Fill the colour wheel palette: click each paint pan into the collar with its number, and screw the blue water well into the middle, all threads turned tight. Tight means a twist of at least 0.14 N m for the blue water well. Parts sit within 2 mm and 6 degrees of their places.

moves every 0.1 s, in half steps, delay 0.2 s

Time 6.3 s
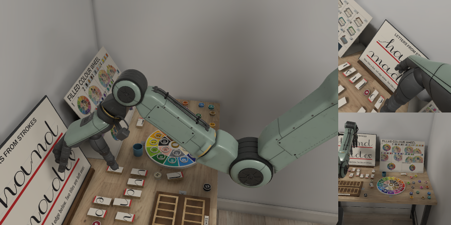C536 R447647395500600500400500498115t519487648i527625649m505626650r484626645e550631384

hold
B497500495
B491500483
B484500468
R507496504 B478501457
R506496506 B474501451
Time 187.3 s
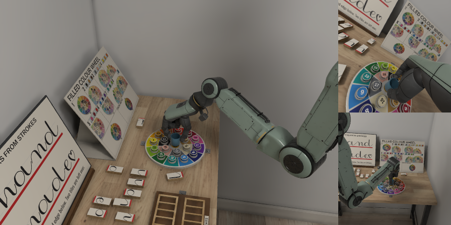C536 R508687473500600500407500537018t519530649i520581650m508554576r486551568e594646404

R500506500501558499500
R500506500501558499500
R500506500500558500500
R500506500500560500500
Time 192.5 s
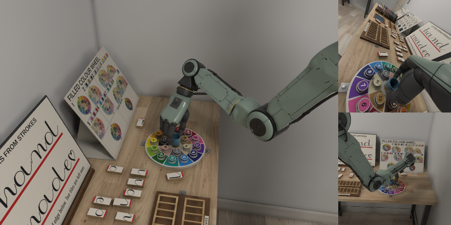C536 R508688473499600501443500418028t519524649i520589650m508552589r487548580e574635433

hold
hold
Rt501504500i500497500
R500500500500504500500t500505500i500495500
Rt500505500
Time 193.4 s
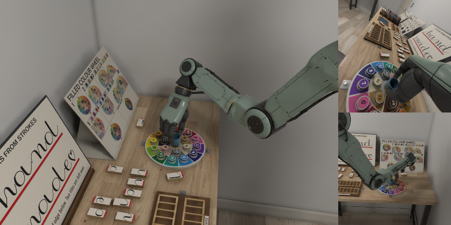C536 R509688473500600500443500418021t519529649i520584650m508552589r487548580e574635433

R500500500500552500500t502514496i502486496r500500496
R500500500500568500500m500500496
R501500499500578500500t502515496i502485496m500500496r500500497
R501498499501582501500m500500496r500500497
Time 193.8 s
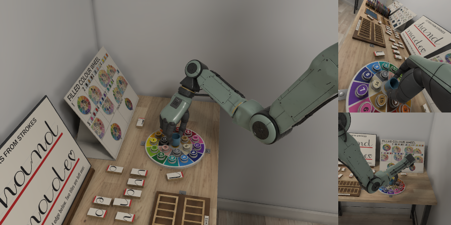C536 R508688473500600500425500434018t519530648i520582650m508553586r487548577e578638429

R501498499503582500500t502515497m500500496r500500497
R501498499503578500500m500500496r500501497
R500498500501572501500m500500496r500501497
R500498500501568501500
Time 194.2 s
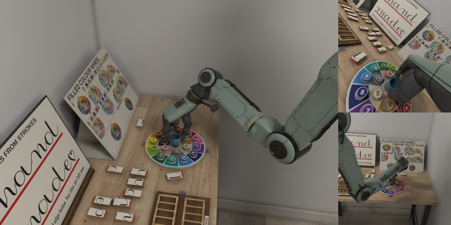C536 R509688473501600500400501496018t519530648i520582650m508553581r487548573e591645411

R500498500503564500500m500501497r500501497
R499498499501560499500
R499498499500558500500
R500498500501558501500r500502499
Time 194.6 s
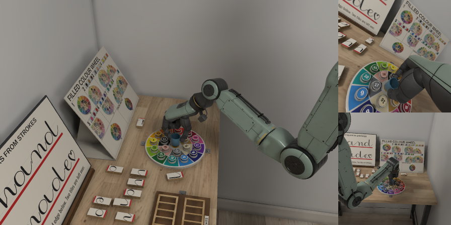C536 R509688474500600500409500541018t519530648i520582650m508553577r487550570e595646404

R500498500503558500500
R499498499501560499500
R499498499500560500500
R500498500500560500500
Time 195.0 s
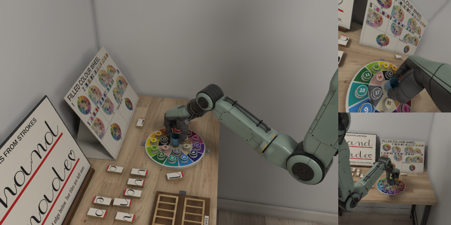C536 R509688474500600500435500576018t519530648i520582650m508554576r487552568e597647400

R500498500500564500500
R499498499500566500500
R499498499499570499500
R500498500499576499500
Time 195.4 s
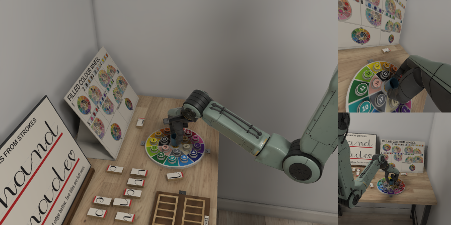C536 R509688473499600500483500599018t519530648i520582650m508554576r487552568e591646402

R499498501500580497500
R497498500500584497500
R499498499499578499500
R500498500499564499500
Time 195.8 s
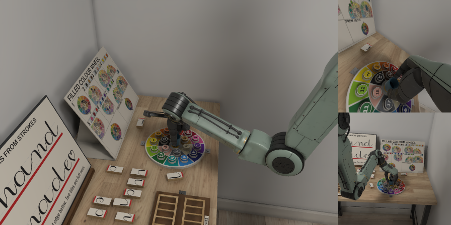C536 R509688473500600501540500592018t519530648i520582650m508554576r487552568e575643408

R500498500499544499500
R500498500499522499500
hold
hold
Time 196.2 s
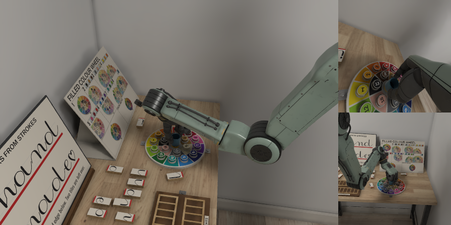C536 R509688473500600501573499569018t518530648i520582650m508554576r487552568e567639412

R500498500497498500500t503512498i501488498
R500500500t501505499i500496499
R500500500500496500500t500499500i500500499
Ri500501500
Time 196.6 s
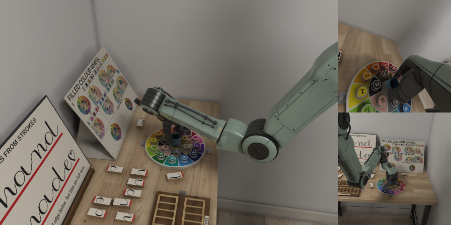C536 R509688473500600500574500567018t518530648i520582650m508554576r487552568e566639413

R500500500500492500500t500499500
R500500500500486500500t500499500i500501500
R500500500500468500500t500498500i500502500
R500500500500448500500t500496500i500504500
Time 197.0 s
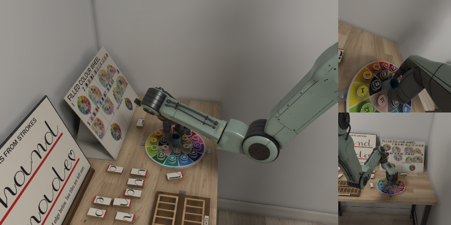C536 R508688473500600500572500570021t518529649i520584650m508554576r487552568e567639412

R501500499500432500500i500503500m500499503r500499502
R501500499500422500500t501497500m500499507r500498506
R501500499501420501500m500498509r500499506
R501500501501420501500m500499508r500499507
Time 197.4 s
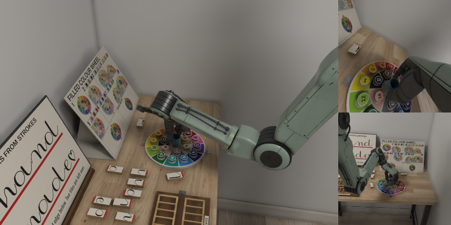C536 R508688473501600500542500591026t518525649i520587650m508553576r487552568e576643408

R501500501501426501500m500500506r500499506
R500500500500432503500m500501504r500498505
R500500500500436503500
R500500500500440500500m500501502
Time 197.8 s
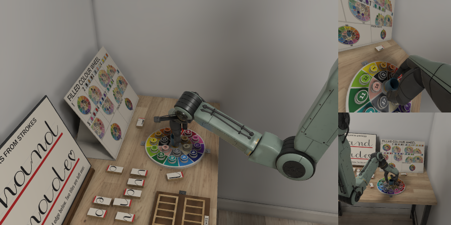C536 R508688473501600500484500599027t519524649i520588650m508552587r487550577e591646402

R501500499500442500500
R501500501500442503500
R501500501500442503500
R500500500500442500500
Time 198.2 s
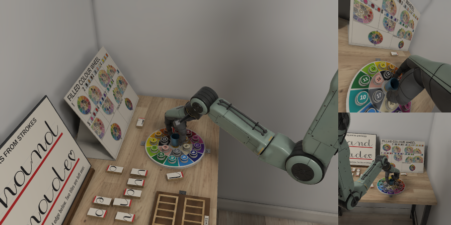C536 R508688473501600500441501581027t519524649i520588650m508553589r487548579e596647400

R500500500500442500500
R500500503499440501500
R501500501499438499500
R500500500499434499500
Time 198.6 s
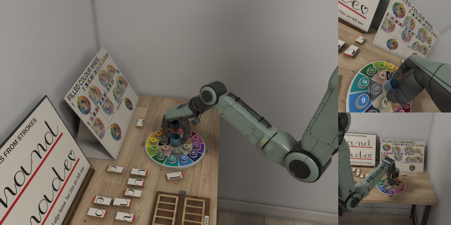C536 R508688473500600501409500542027t519524649i520588650m508553590r487548579e595646404

R500500500499430499500
R501500501500426500500
R500500500499420499500
R500502500499416499500
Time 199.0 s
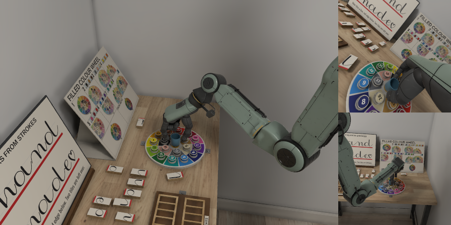C536 R508688473500600501400500498027t519524649i520588650m508553590r487548579e590645411

R499500501499416499500
R500500500499422499500
R500498500499436499500
R500498500499456499500
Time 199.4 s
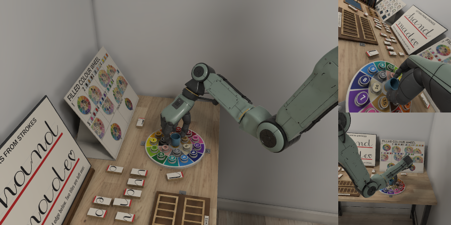C536 R508688474499600501424500435027t519524649i520588650m508553590r487548579e578638429

R500500500499480499500
R501500499
R501500499500500497500
hold
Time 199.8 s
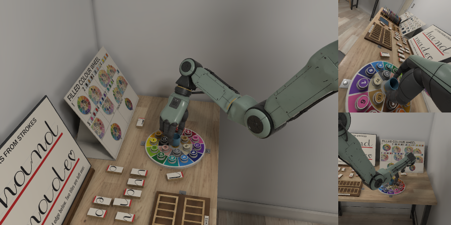C536 R508688473499600500445500417027t519524649i520588650m508553590r487548579e573635434

R500500500500500500500
Rt501503500i500498500
R500500500500502500500t500505500i500496500
R500500500500504500500
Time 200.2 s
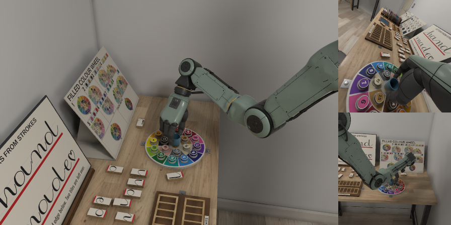C536 R508688473500600500445500416027t519524649i520588650m508553590r487548579e573635434

Rt500504500i500496500
R500500500500504500500t500504500i500496500
R500500500500510500500t500499500i500496500
R500500500500522500500t500504499i500496499m500500499
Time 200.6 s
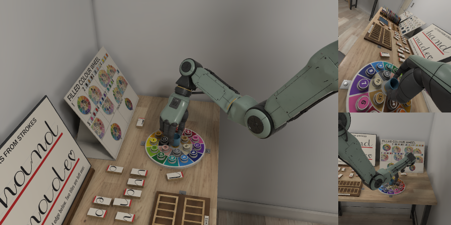C536 R509688473500600500443500418020t519529649i520584650m508553590r487548579e574635433

R500500500500540500500t501510498i501491498m500499496r500500497
R500500500500558500500t502515497i502487497r500500496
R500500500501574501500m500500496
R500500500501580501500t502515497i502486497m500500496r500500497
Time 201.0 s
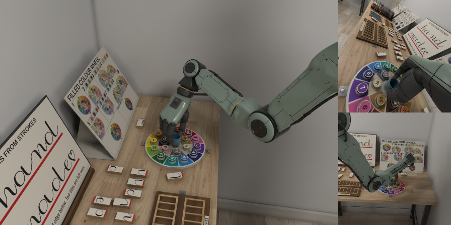C536 R508688473501600500426500433018t519530648i520582650m508552587r487548578e579639428

R501500499501582501500m500500496r500500497
R501500499501580501500m500500496r500500497
R500500500500574500500m500500496r500501497
R500500500500570500500m500500496r500501497
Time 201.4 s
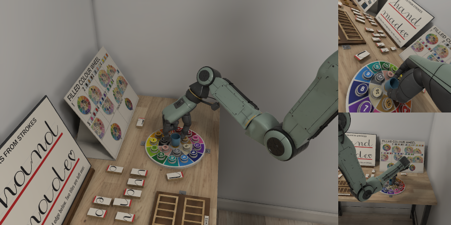C536 R508688473500600500402500480017t519531648i520582650m508552583r487548574e587644416

R499500499503566500500
R499500499503562500500m500501497r500501497
R499500499501560501500
R500500500500558500500
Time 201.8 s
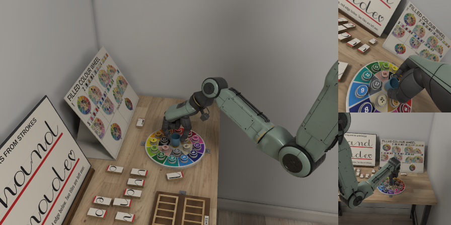C536 R509688473500600500408500539017t519531649i520582650m508552578r487549570e596646403

R500498500501558499500m500501499r500502499
R499500499501558499500
R499500499500560500500
R500498500500560500500
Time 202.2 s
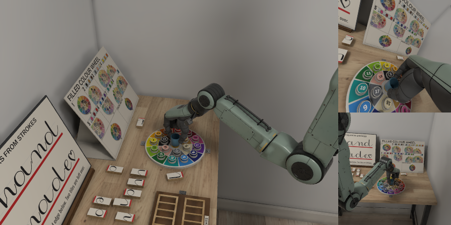C536 R509688473500600500434500576018t519531649i520582650m508554576r487551568e597647400

R500500500501562499500
R497500500500564500500
R499500499500566500500
R500500500499572499500
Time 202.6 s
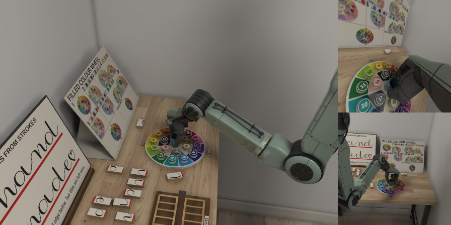C536 R509688473500600500476499597018t519531649i520582650m508554576r487552568e592646402

R499500501499578499500
R499500501499582499500
R499500501499582499500
R500500500499572499500
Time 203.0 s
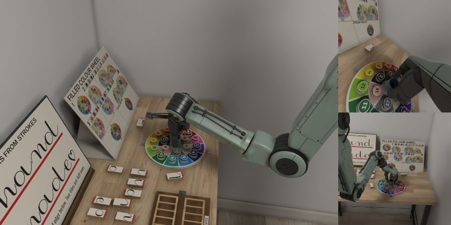C536 R509688473499600501531500595018t519531649i520582650m508554576r487552568e578643407

R500498500497558497500
R500498500497536497500
R500498500499514499500
R500498500
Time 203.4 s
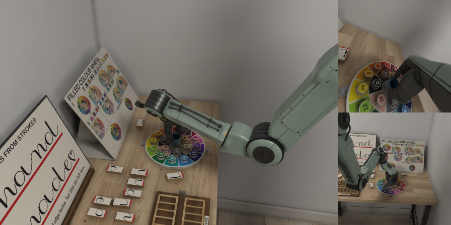C536 R509688473500600501573499569018t519531649i520582650m508554576r487552568e566639412

Rt504515496
Rt503513497i501488497
R500500500t501505499i500495499
R500500500499498501500t499500500i501500500
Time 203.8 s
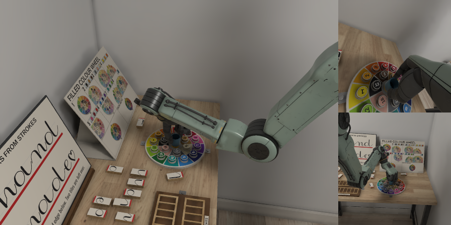C536 R509688473500600501575499567018t519531649i520582650m508554576r487552568e566639413

R500500500499496501500t499499500i500501500
R500500500500496500500
R500500500500494500500t500499500i500501500
R500500500500488500500t500498500i500502500
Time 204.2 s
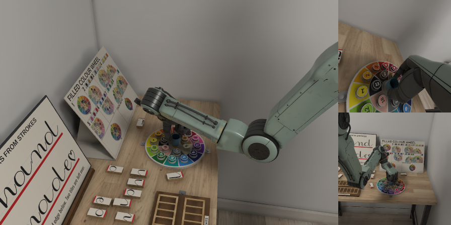C536 R508688473500600500574500568020t519529649i520583650m508554576r487552568e566639413

R500500500500472500500t500494500i500505500m500499503r500499502
R500500500500452500500t500495500m500498508r500498506
R501502499500434500500i500502500m500498509r500499506
R501500499500422500500t501499500m500499508r500499507
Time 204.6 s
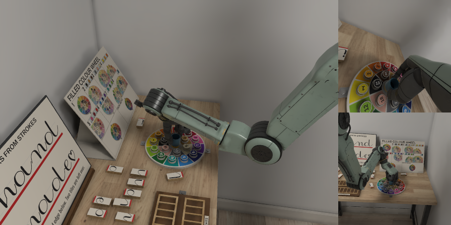C536 R508688474500600500565500576024t519527649i520586650m508554576r487552568e569640411

R501500499501420501500t501500500m499500506r500499506
R501500501501422501500r500498505
R501500501501426501500
R500500500501430501500m500501502
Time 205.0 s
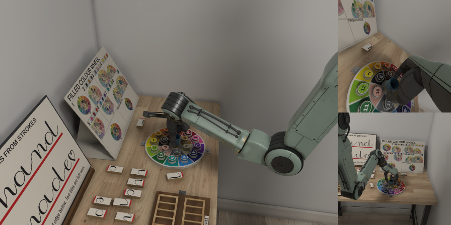C536 R508688473501600500516500599027t519524649i520588650m508552587r487550577e584645405

R500500500501434501500i499500500
R500500500499438501500
R500500500499442501500
R501500501500442503500
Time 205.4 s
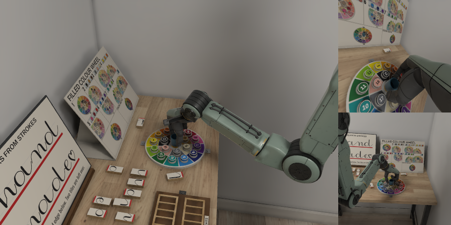C536 R508688473501600500457500590028t519524649i520588650m508552589r487548579e596647400

R501500501501442501500
R501500501500442500500
R500500500500442500500
R500500500499440501500
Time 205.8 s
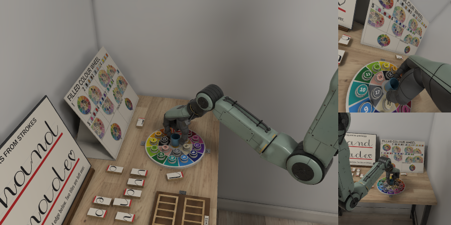C536 R508688473500600501426500567028t519524649i519589650m508553590r487548579e597647400

R500500500499438501500
R501500501500436500500
R501500501499432499500
R500500500499426499500
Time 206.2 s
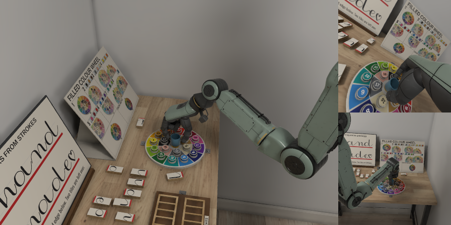C536 R508688473500600500404499527028t520524649i519589650m508553590r487548579e594646405

R499500501499420499500
R499500501499418499500
R500500500499416499500
R500500500499420499500
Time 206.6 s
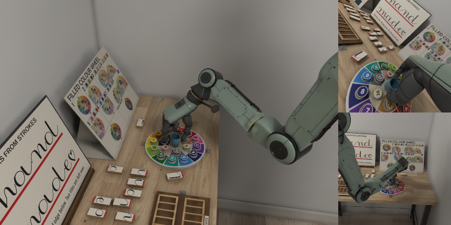C536 R508688473500600501404500472028t520524649i519589650m508553590r487548579e586643418

R500500500499432499500
R501500499500450497500
R501498499500474497500
hold
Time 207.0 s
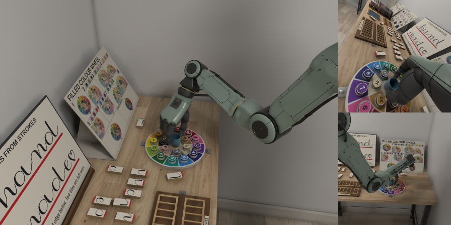C536 R508688474499600500436500423028t520524649i519589650m508553590r487548579e576637432

R500500500
hold
Rt500503500i500497500
R500500500500502500500t500505500i501494500
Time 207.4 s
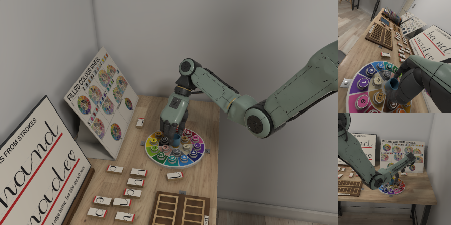C536 R509688473500600500445500416028t520524649i519589650m508553590r487548579e573635434

R500500500500504500500t500505500
Rt500504500i501494500
R500500500500504500500t500504500i500496500
R500500500500508500500t500502499i500496499
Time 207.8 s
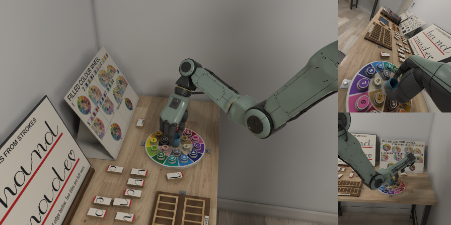C536 R508688473500600500444500417021t520528649i520584650m508553590r487548579e573635434

R500500500500518500500t501508498i501491497m500500497r500500498
R500500500500538500500t501514497i502485496m500500496r500500496
R501500501500556500500t502515497
R503498500500570500500m500500496r500500496
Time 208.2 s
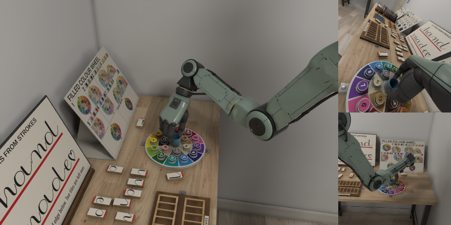C536 R508688473501600500431500428019t519529648i521581650m508553587r487548577e577637430

R501500499501580501500i501485497m500500496r500500497
R500500500501582501500m500500496r500500497
R501498499501580501500m500500496r500501497
R501500499501574501500
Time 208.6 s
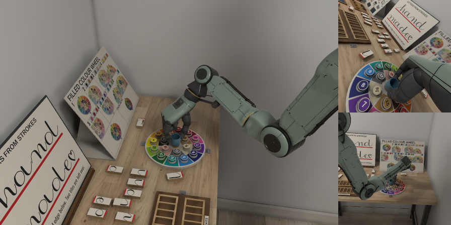C536 R508688473501600500405500469018t519530648i520582650m508553583r487548573e584642421

R500500500501570501500m500500496r500501497
R500500500500566500500
R501500499501562499500i502486496m500501497r500501497
R500500500501560499500
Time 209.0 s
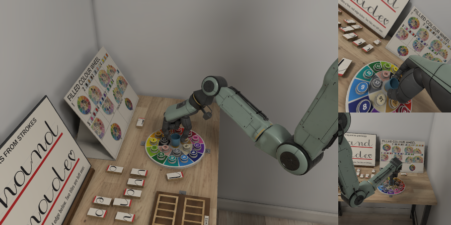C536 R508688474500600499403500525018t519530648i520581650m508553578r487550570e593646407

R500498500503558500500
R501498499503558500500m500500499r500502499
R499498499500558500500
R499500499500560500500
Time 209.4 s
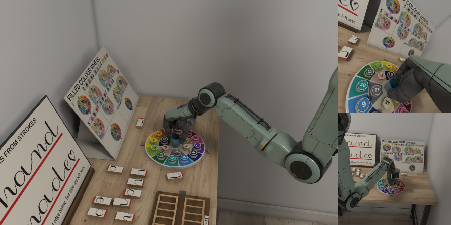C536 R509688474500600500428500569018t519530648i520581650m508554576r487551567e597647400

R500498500500560500500
R500498500500560500500
R499500499500564500500
R499500499500566500500
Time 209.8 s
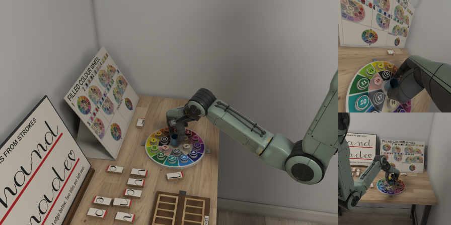C536 R509688474500600500466500594018t519530648i520581650m508554576r487552567e594647401

R499498499499570499500
R499498499499576499500
R499500499499580499500
R499500499499584499500
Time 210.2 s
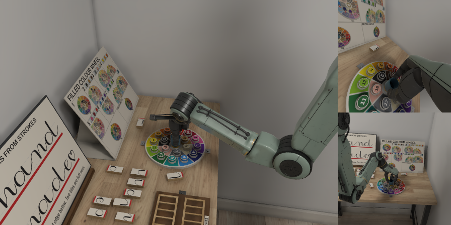C536 R509688474499600500512500599018t519530648i520581650m508554576r487552567e587645404

R499498499499576499500
R499498499499562499500
R499498501499542499500
R500498500497520497500
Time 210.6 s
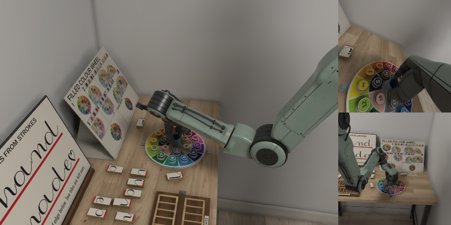C536 R509688473499600501565500576018t519530648i520581650m508554576r487552567e571641410

hold
hold
R500500500499498501500t502511498i501489498
Rt501504499i501496499
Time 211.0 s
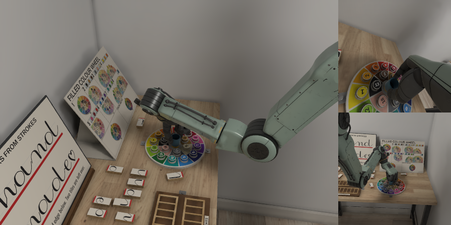C536 R509688473501600500575499566018t519530648i520581650m508554576r487552567e566639413

R499500499500496500500t500499500i500501500
hold
R500500500500492500500t500499500
R500500500500484500500t500499500i500500499
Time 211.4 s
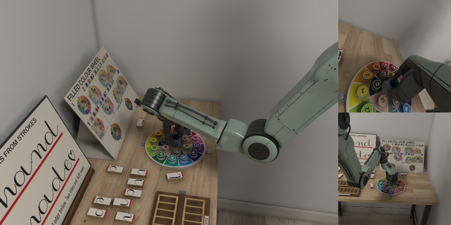C536 R508688473500600500573500568020t519529648i520583650m508554576r487552567e566639413

R500500500500468500500t500497500i500502500
R500500500500450500500t500495500i499505500m500499504r500498504
R501500499500432500500i500504500m500499507r500498506
R501500499500420500500t501498500m500501508r500499506
